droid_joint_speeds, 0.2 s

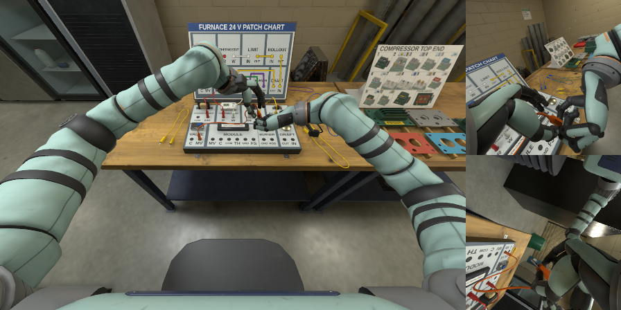R joints 43 51 -28 112 113 -57 -88, 498 -82 236, 73 50 -46, -57 82 0, 3, tips 15 27 91, 15 47 91, 5 38 52. L joints 76 33 -49 94 92 -73 69, 506 -75 270, -23 -44 -87, -85 52 -4, 38, tips 13 -15 104, 20 -65 105, 5 -65 105. Torso joints 274. Base. Head 0 49. Camera 120 -1 571, 58 0 -81, 0 -100 0

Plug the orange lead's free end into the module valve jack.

[0.00, 0.00, 0.00, 0.00, 0.00, 0.00, 0.00, 1.00, 0.000, 0.000, 0.000, 0.000, 0.000, 0.000, 0.000, 0.000, 0.000, -0.12, -0.03, -0.05, 0.12, -0.23, 0.10, 0.10, 0.58, 0.002, -0.014, -0.002, 0.000, 0.000, 0.000, 0.000, 0.000, 0.000, 0.000, 0.000, 0.000, 0.00, 0.00, 0.00]
